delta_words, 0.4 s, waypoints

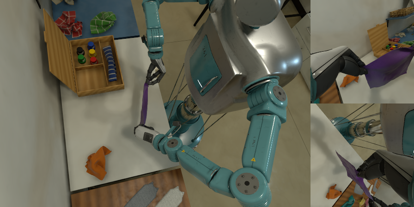R 85 933 480, -47 71 -52, 86 50 -9, 0, tips 12 41 124, 22 47 125, 3 49 125. L 62 933 257, -2 86 51, 99 9 -10, 0, tips 13 -39 125, 19 -50 125, 5 -48 125. Base. Camera 1275, 11 92 36, 99 -12 0

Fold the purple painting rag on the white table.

R right 0t505522491i497487494m502493497 L open 1t504475491i501516494m499506497 B500500500
